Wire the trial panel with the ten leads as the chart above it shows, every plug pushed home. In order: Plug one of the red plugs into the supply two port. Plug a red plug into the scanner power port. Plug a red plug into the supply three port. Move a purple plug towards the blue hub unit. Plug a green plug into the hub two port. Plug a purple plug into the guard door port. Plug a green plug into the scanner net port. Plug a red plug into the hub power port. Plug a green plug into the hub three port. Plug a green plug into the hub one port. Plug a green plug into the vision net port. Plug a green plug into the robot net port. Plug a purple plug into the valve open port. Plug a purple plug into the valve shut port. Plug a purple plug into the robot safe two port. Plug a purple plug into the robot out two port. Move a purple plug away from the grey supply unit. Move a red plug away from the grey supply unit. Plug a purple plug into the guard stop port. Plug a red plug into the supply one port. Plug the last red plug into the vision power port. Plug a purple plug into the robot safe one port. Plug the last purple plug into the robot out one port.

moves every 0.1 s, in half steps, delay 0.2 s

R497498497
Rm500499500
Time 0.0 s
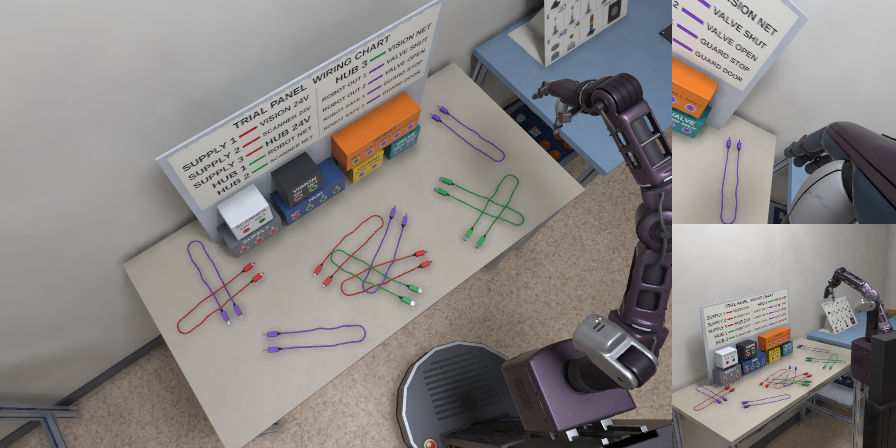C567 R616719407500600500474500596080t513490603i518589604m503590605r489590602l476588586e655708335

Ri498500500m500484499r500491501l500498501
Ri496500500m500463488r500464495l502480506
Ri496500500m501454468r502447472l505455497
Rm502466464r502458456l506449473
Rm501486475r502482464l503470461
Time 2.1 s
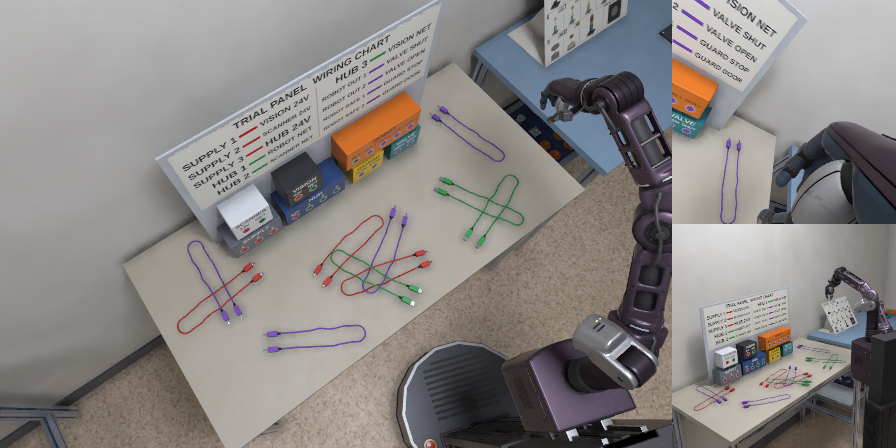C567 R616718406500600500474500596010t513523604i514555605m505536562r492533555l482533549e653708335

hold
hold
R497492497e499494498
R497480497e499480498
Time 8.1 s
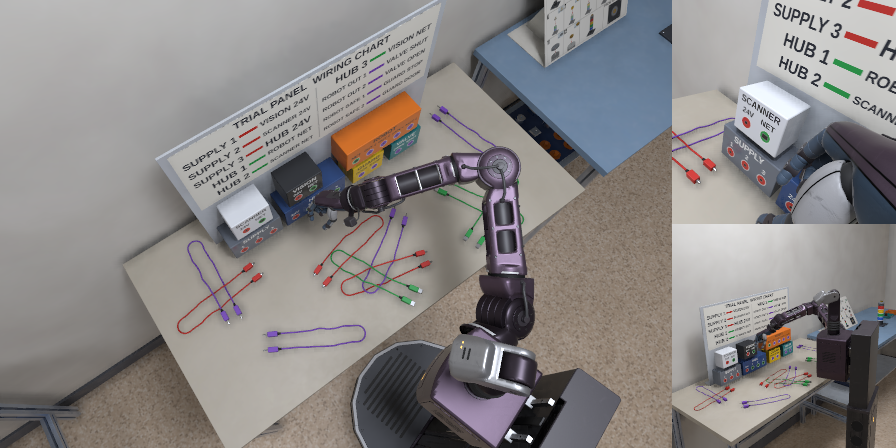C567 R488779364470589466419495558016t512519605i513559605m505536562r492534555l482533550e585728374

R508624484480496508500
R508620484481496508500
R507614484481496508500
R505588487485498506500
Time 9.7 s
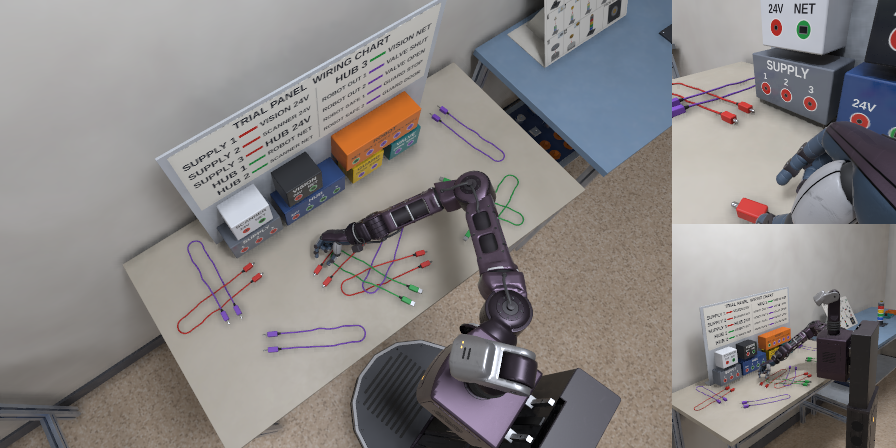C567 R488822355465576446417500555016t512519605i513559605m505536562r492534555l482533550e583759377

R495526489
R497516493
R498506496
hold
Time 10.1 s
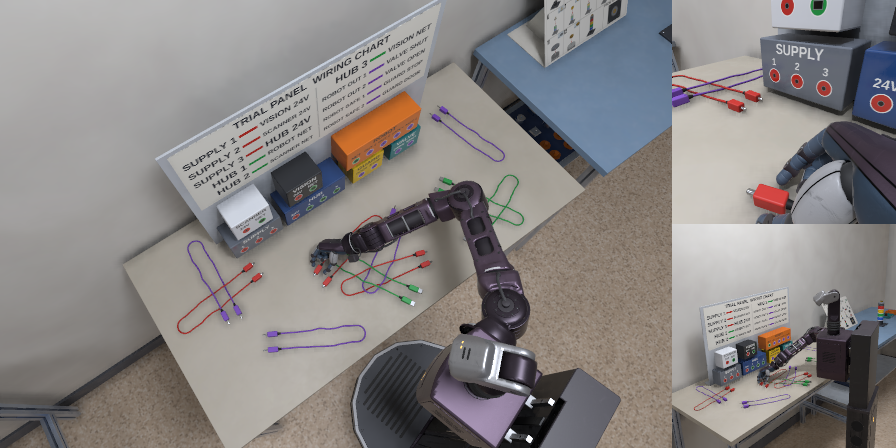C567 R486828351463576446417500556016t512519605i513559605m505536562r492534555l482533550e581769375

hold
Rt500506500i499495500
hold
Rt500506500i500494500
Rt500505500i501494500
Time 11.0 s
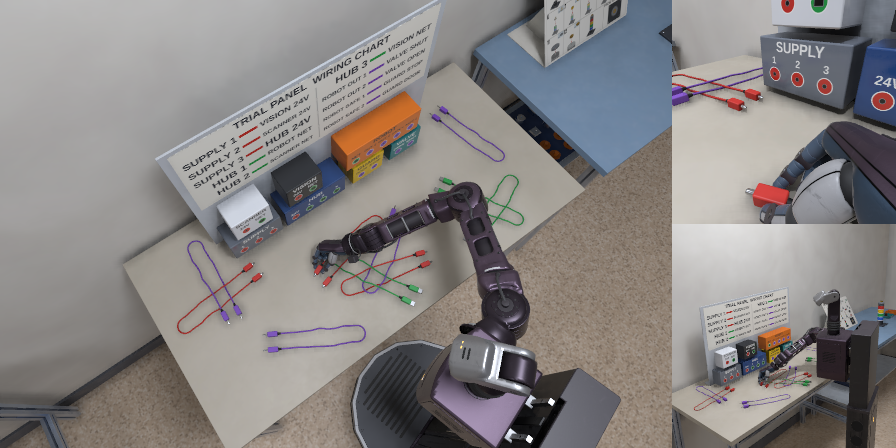C567 R486829351463576446417500556004t513527605i513551606m505536562r492534555l482533550e581769374

Rt501511496i502489495m500500497r500500497l501500498
Ri502490496
Rt501509497i501492498m500500497r500500497l501500498
Rt500505499i500495499m500500497l500500498
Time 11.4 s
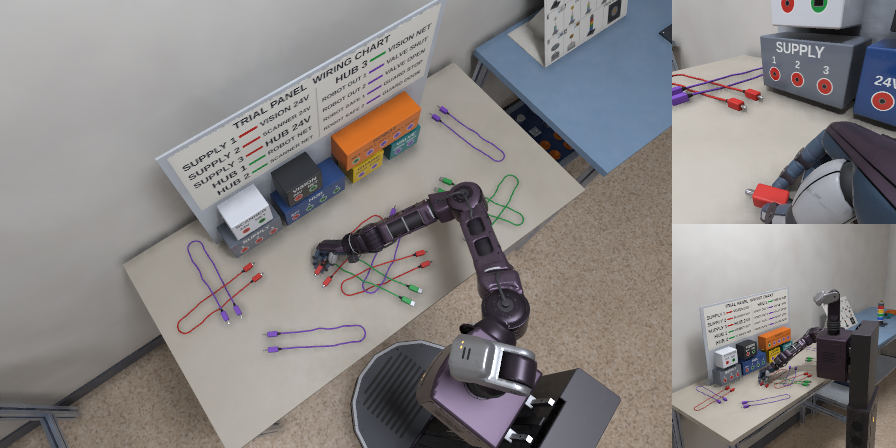C567 R486829351463576446417500556002t513528604i514550605m505536560r492533553l482533548e581769374

Rr500500498l500500498
Rm500500498r500501498
Rt501506498l500501499
hold
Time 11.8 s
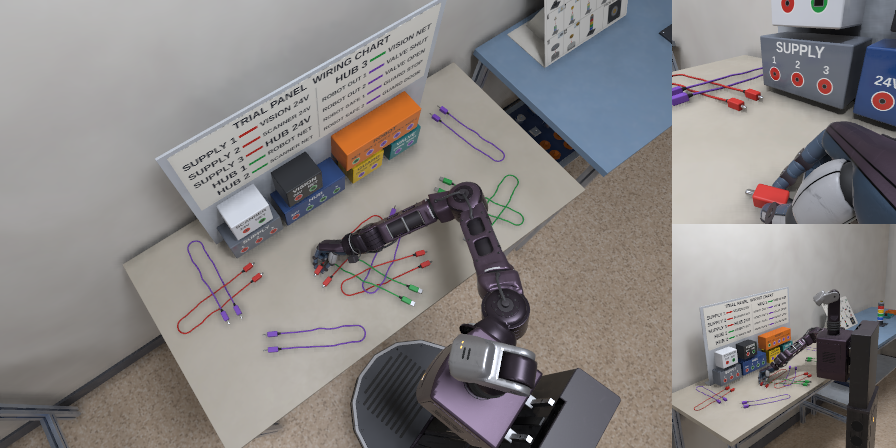C567 R486829351463576446417500556003t513527605i513550606m505537557r492534551l482533546e581769374

hold
hold
R500500500
hold
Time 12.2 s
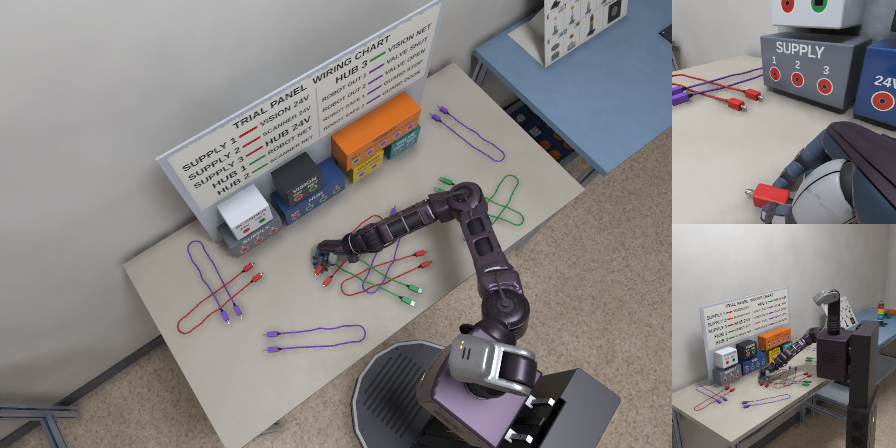C567 R486829351463576446417500556003t513528604i513550606m505537557r492534550l482534545e581769374

hold
hold
R501492497t501508498i501492497m500500499r500501499
R501484497m500501498l500501499
R499466498r500501498
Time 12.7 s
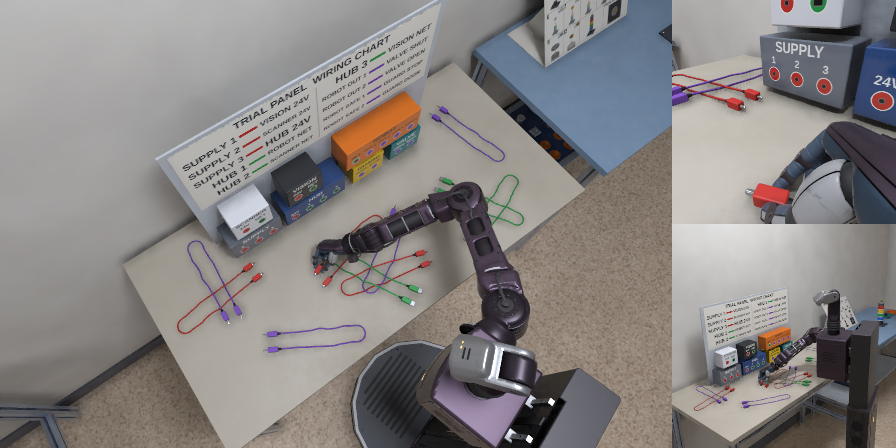C567 R486829351463576446417500556003t513528604i513550606m505537557r492534550l482534545e581769374

R499454498497504499500t501509498i501492498m500501498l500501498
R495450498492510497500e503466507
R493456499488518496500
R487468499483526496500
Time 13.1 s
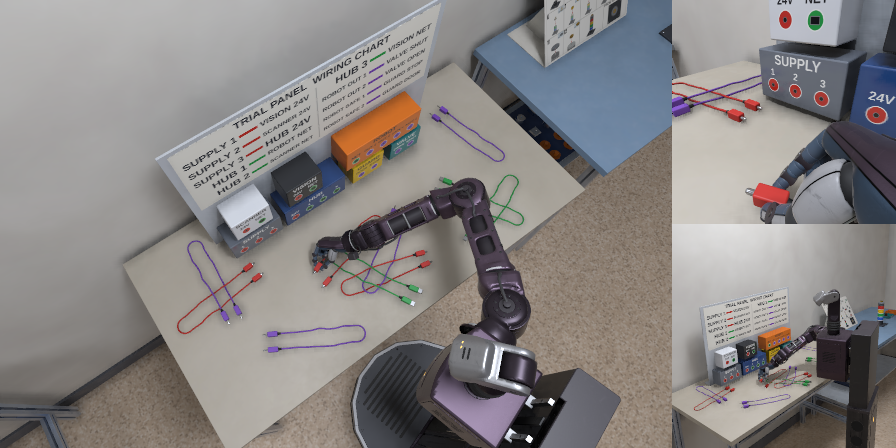C567 R485821351462575445419502559003t513528605i513550606m505538554r492535548l482535543e582764376

R485480500479530496500
R485484500476534495500t501509497i502490497m500500499
R485484500478534494500r500501499
R485484500478534494500i501491497
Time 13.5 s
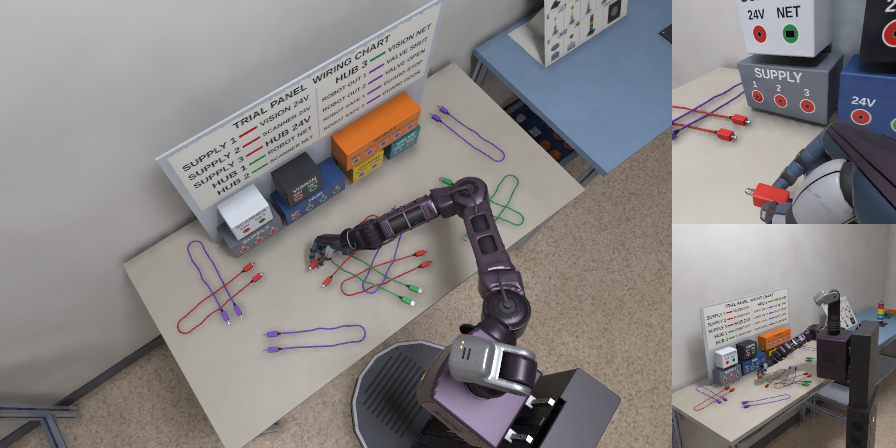C567 R483817352455570444430511570003t513528605i513550606m505538554r492535548l482535543e582765376

R485486500478534494500t501508497
R485488500476534495500
R484488498476534495500
R482490499476534495500t501509498
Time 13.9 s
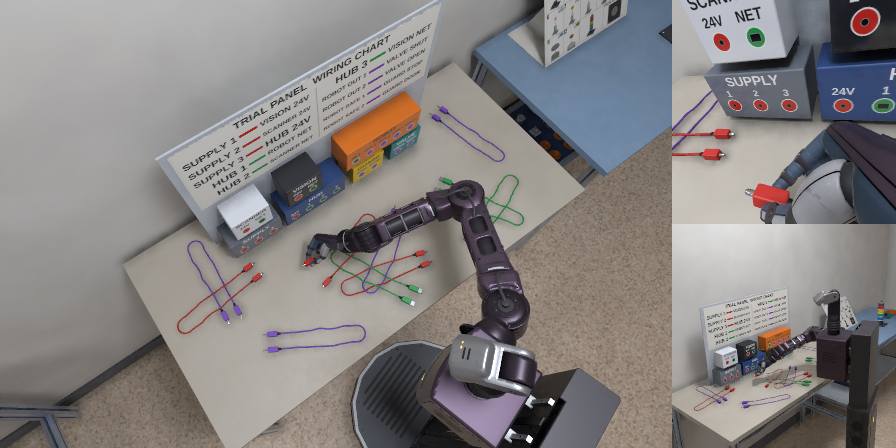C567 R479813352444562446450527582003t513528604i513550606m505538553r492536547l482535543e580768374

R482494499477534496500e476506495
R480498499478534498500
R478500500478534498500
R478500498478534498500
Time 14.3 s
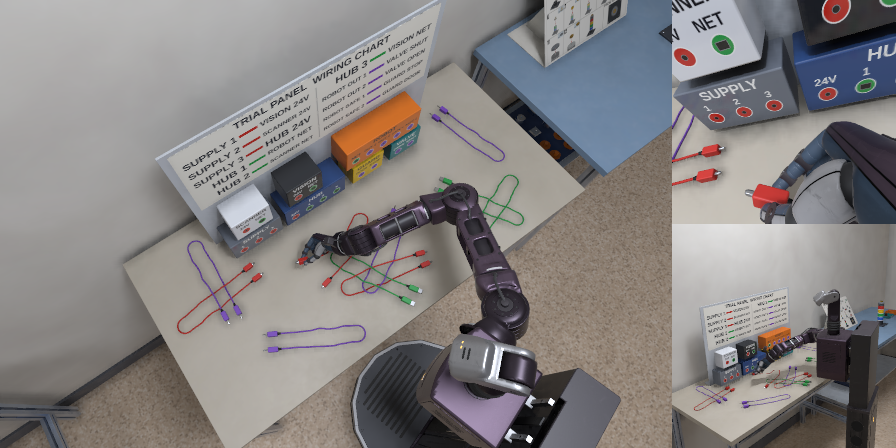C567 R475812353433556450471542586003t513527605i513550606m505538553r492536547l482535543e575770373

R478500498478534498500
R480500498478534498500
R480500499476534499500
R480500499477534501500
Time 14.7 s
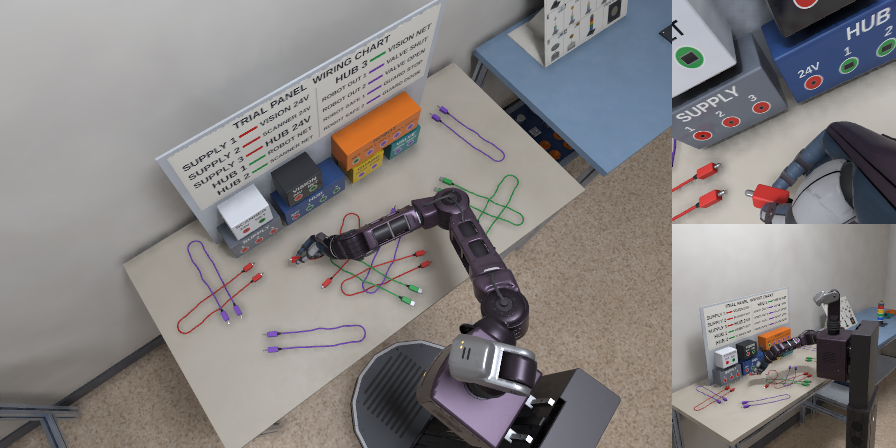C567 R471812353424549458491556582003t513528605i513550606m505538553r492536547l482535543e570773371

R480500498477534503500
R478500498477534503500
R479500496477534503500
R480500498477534503500
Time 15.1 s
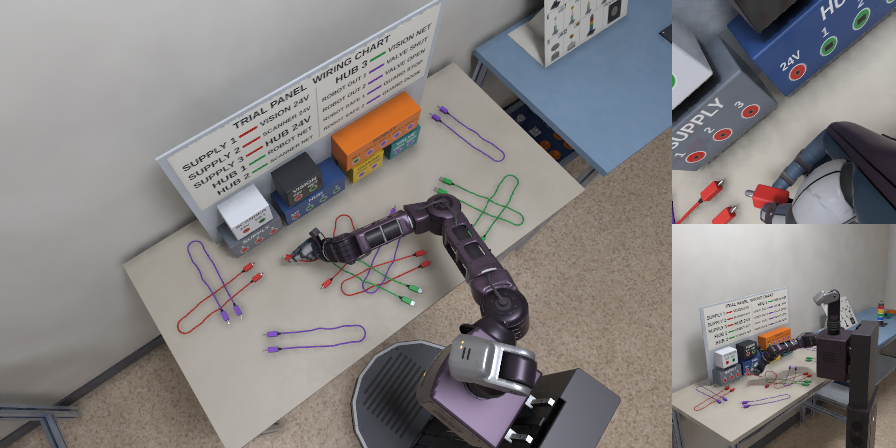C567 R466812354415543470509569572003t513528605i513550606m505538553r492536547l482535543e565777369

R480500498477534503500
R478502498477534503500
R477502496477534503500
R478502498478534505500
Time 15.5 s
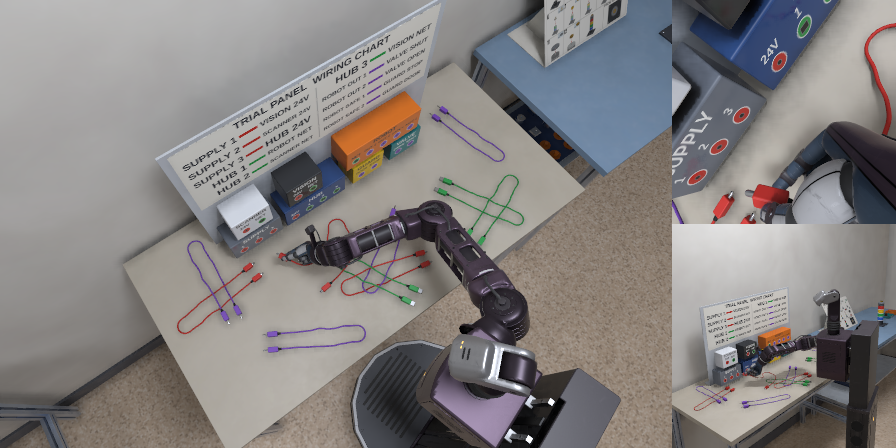C567 R463812354409538482521578559003t513528605i513550606m505538553r492536547l482535543e562779366

R478502498477536507500e474510483
R479504496477536507500e471498488
R477506496477534507500e471494488
R478510500481530506500
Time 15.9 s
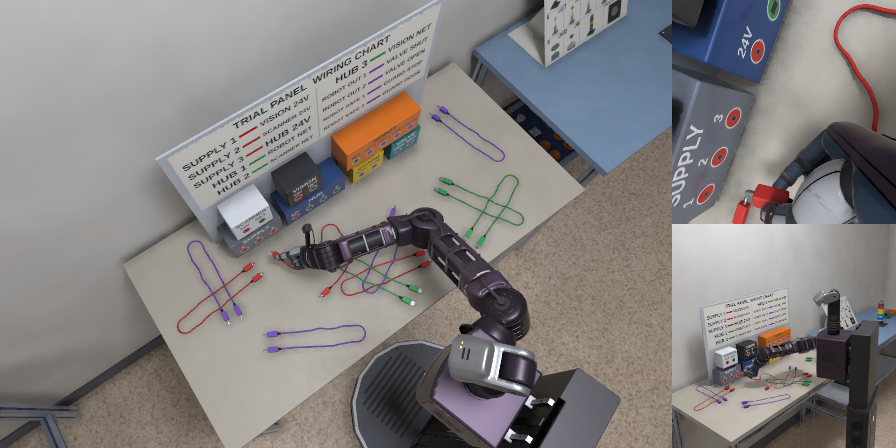C567 R458813355406533498530587540003t513528605i513550606m505538553r492536547l482535543e556782363

R477516503483526505500
R480528510488518503500
R481536516494510500500
R486534514
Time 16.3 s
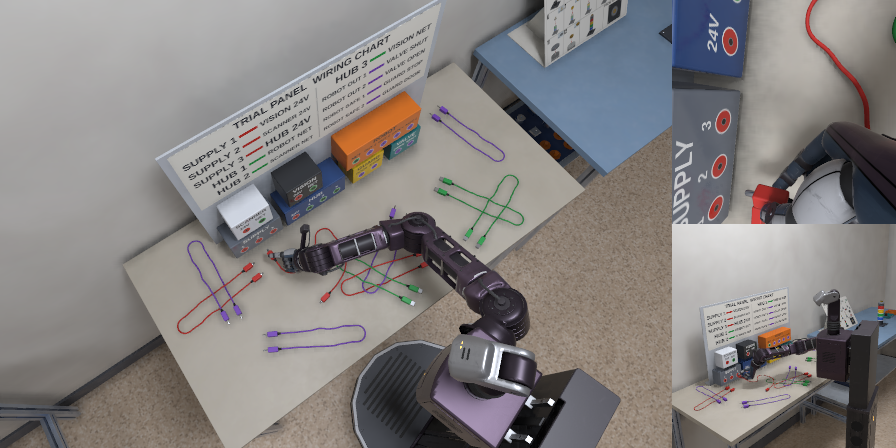C567 R454815356406531512533592521003t513528605i513550606m505538553r492536547l482535543e551782360

R491526510t501510497i502490497
R497514503i502491497
hold
hold
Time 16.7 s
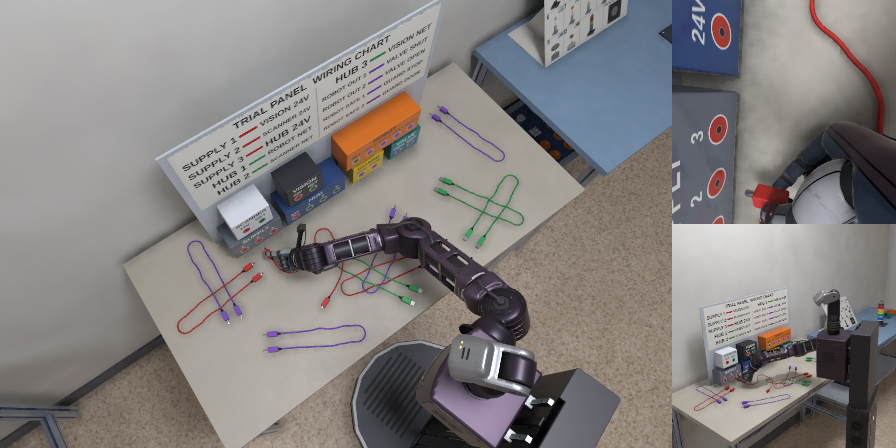C567 R451822359406531514533592519003t513528604i514550606m505538553r492536547l482535543e549784357

hold
hold
hold
hold
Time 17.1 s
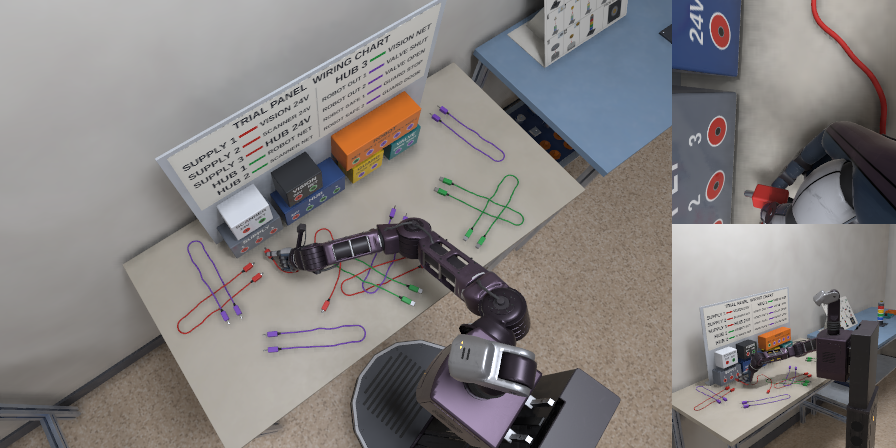C567 R451822359406531514533592519003t513528604i514550606m505538553r492536547l482535543e549784357

hold
hold
hold
R498498501
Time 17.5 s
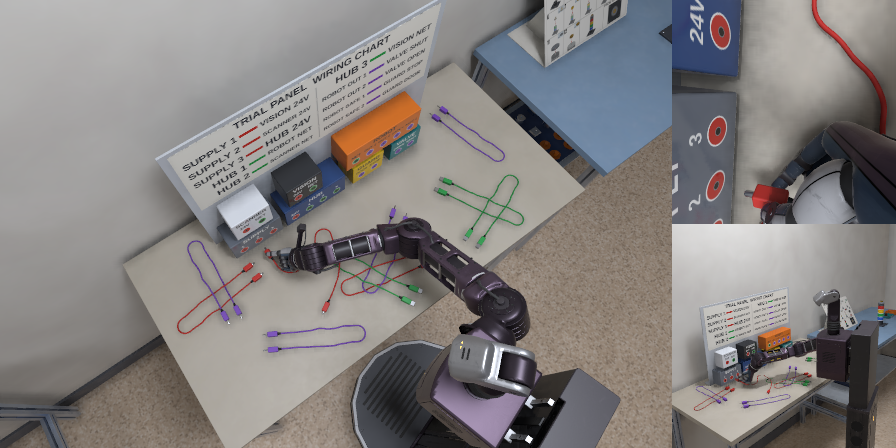C567 R451822359406531514533592519003t513528604i514550606m505538553r492536547l482535543e549784357

R488498513500498500500
R479498528500496500500
R482500525
hold
